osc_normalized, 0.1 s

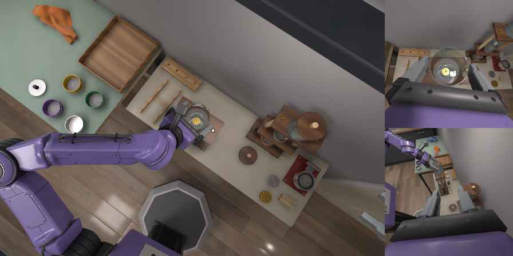R 504 -274 1358, 29 81 -51, 95 -29 9, 44. L 546 134 1138, 68 -21 -71, -30 -96 1, 94. Base. Camera 428 89 1794, 13 6 -99, 45 -89 0

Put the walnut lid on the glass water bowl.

[0.000, 0.000, 0.000, 0.000, 0.000, 0.000, 0.07, -0.058, 0.017, 0.056, 0.000, 0.000, -0.014, -1.00, 0.000, 0.000, 0.000]
